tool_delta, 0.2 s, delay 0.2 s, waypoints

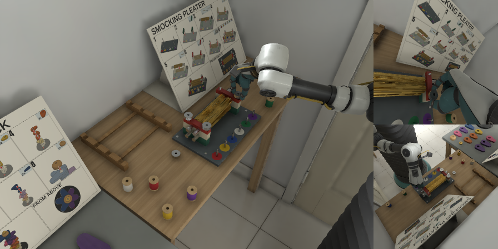R 192 691 831, 0 100 1, -39 -1 92, 10, tips 10 28 125, 20 62 126, 6 44 69, -10 42 62, -22 41 56. Base. Camera 789, 2 71 70, 100 -3 0

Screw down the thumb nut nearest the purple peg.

R501500499500501498502t506497499i495503500m500500500r500500499l501500499 B501500500
